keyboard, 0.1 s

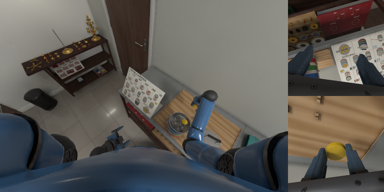R 425 713 375, 9 97 23, -93 0 37, 41. L -134 699 142, 36 74 57, -47 -38 80, 94. Base. Camera 868, 0 84 55, 100 0 0

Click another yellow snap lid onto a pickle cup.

R> a18 r9 s10 q4 x10
